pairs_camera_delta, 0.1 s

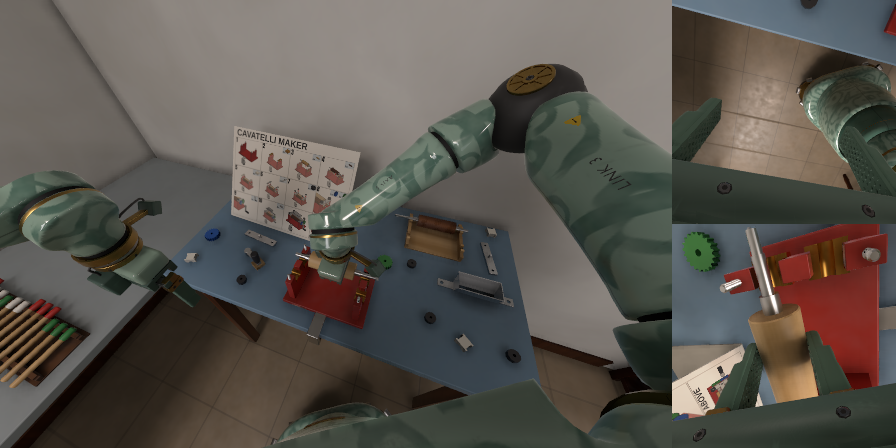R 13 106 549, 9 46 88, -32 85 -42, 41. L -317 122 419, 1 66 75, 95 23 -22, 110. Base. Camera 586, 0 -67 -74

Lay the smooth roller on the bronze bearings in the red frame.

R: position x=+0 y=+3 z=+4 rotation rx=+0.3 ry=+0.1 rz=-0.1 grip=-10 | L: position x=+0 y=+0 z=+0 | base forward=+0 left=+0 turn_left=+0.0
